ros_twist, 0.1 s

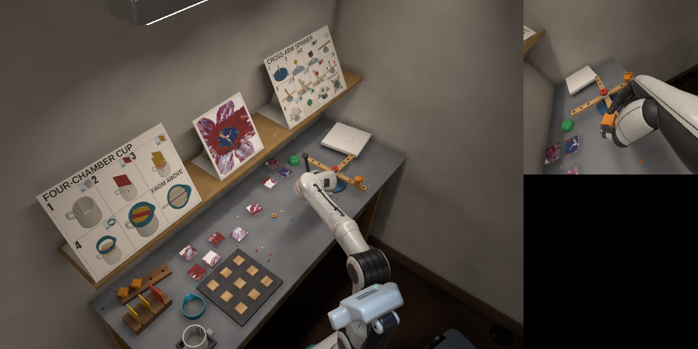R 679 -283 957, 75 -16 -64, -34 -92 -17, 14, tips 22 43 176, 23 93 177, 9 64 89, -14 61 80, -31 60 72. Base. Camera -251 599 2202, 60 -39 -70, -55 -84 0

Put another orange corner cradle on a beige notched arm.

twist: {linear: {x: -0.013, y: -0.100, z: -0.073}, angular: {x: -0.05, y: 0.14, z: -0.19}}
gripper: {position: 0.000}
thumb: {thumb_x: 0.000, thumb_y: 0.000, thumb_z: 0.000}
index: {index_x: 0.000, index_y: 0.000, index_z: 0.000}
middle: {middle_x: 0.000, middle_y: 0.000, middle_z: 0.000}
ring: {ring_x: 0.000, ring_y: 0.000, ring_z: 0.000}
little: {little_x: 0.000, little_y: 0.000, little_z: 0.000}
cmd_vel: {linear: {x: 0.000, y: 0.000}, angular: {z: 0.00}}
